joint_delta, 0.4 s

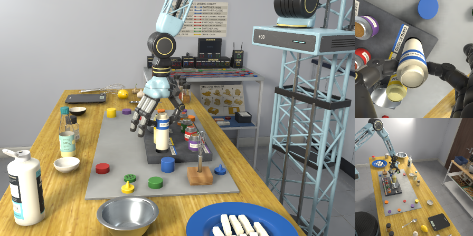R joints -11 53 -9 106 19 23 -15, 688 45 1039, -1 0 -100, 100 4 -1, 39, tips 0 -34 158, 30 94 176, 0 28 159, -30 95 176. Torso joints 822. Base. Camera 1220 1116 1455, -46 -83 -31, -88 48 2

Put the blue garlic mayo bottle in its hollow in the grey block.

R504502503501501495497485t500513495i500500500m500480491r500500500 B500500500
